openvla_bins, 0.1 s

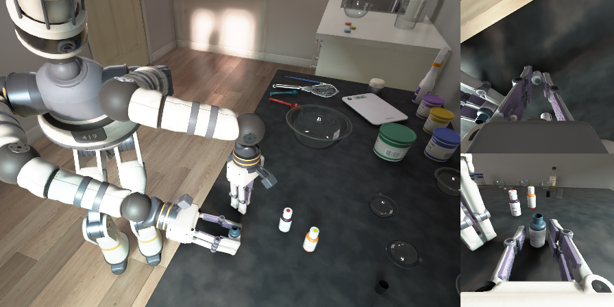R 4 193 666, 95 30 4, -17 62 -76, 42. L 33 127 751, -3 77 63, 68 -45 58, 18. Camera 598, 3 -77 -64

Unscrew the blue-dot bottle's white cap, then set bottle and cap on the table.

126 128 128 128 128 128 90 128 128 128 128 128 128 71
